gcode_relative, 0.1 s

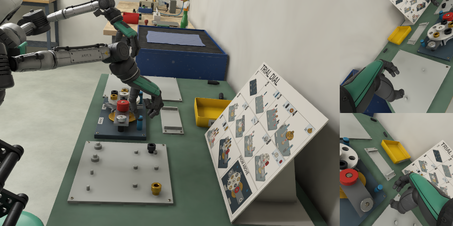R 615 -116 84, -1 1 -100, 93 37 0, 29, tips 15 25 124, 24 69 125, 6 69 125, -10 40 66, -22 39 60. L 543 385 137, 1 0 -100, -89 45 0, 45, tips 15 -16 124, 24 -76 125, 6 -76 125, -10 -41 66, -21 -39 60. Base. Camera 576 -1062 505, 11 91 -40, 99 -8 9

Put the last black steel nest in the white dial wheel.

T1 G91 G1 X5.6 Y-20.5 Z-6.2 A0.1 B0.1 C1.6 S29.4
T2 G91 G1 X0.0 Y0.0 Z0.0 A0.0 B0.0 C0.0 S45.3
